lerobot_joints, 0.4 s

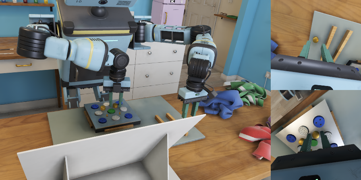R joints 131 12 -104 110 -84 76 114, 400 3 52, 0 -1 -100, 31 95 -1, 29. L joints 131 40 -108 86 98 -79 44, 586 259 61, 1 1 -100, 1 -100 -1, 35. Torso joints 352. Base. Camera 1213 -309 557, -80 40 -44, 41 91 8
{"right_j1.pos": 131.0, "right_j2.pos": 12.4, "right_j3.pos": -104.0, "right_j4.pos": 110.1, "right_j5.pos": -84.5, "right_j6.pos": 76.2, "right_j7.pos": 113.6, "right_grip.pos": 26, "left_j1.pos": 130.9, "left_j2.pos": 40.2, "left_j3.pos": -107.6, "left_j4.pos": 85.8, "left_j5.pos": 97.9, "left_j6.pos": -79.3, "left_j7.pos": 44.2, "left_grip.pos": 32, "t1.pos": 351.6, "forward.pos": 0.0, "left.pos": 0.0, "turn_left.pos": 0.0}

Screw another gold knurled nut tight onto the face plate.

{"right_j1.pos": 128.6, "right_j2.pos": 12.5, "right_j3.pos": -102.9, "right_j4.pos": 109.7, "right_j5.pos": -85.8, "right_j6.pos": 77.7, "right_j7.pos": 59.7, "right_grip.pos": 26, "left_j1.pos": 130.0, "left_j2.pos": 40.0, "left_j3.pos": -107.9, "left_j4.pos": 85.5, "left_j5.pos": 97.7, "left_j6.pos": -78.7, "left_j7.pos": 44.1, "left_grip.pos": 32, "t1.pos": 357.5, "forward.pos": 0.0, "left.pos": 0.0, "turn_left.pos": 0.0}
